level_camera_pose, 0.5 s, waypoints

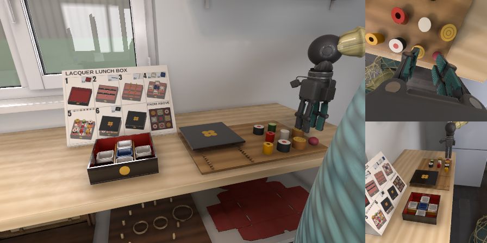R 412 264 625, 0 100 -1, 97 1 26, 42. Base. Camera 356, -1 36 93, 100 3 0
R603566406500600499597501526042 B500500500

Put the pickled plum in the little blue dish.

R612570408501600499597499525042
